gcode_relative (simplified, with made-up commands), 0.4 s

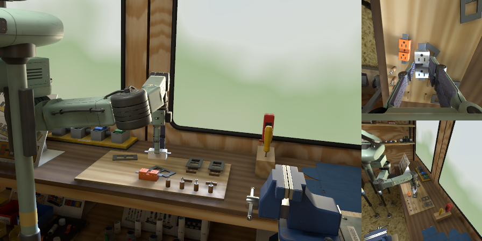R 601 -216 115, 0 -1 -100, 90 43 -1, 32. Base. Camera -422 -911 529, 84 49 -24, 52 -86 4

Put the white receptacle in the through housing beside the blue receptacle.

G91 G1 X23.4 Y91.2 Z13.4 A-0.1 B-0.3 C13.6 S23.5
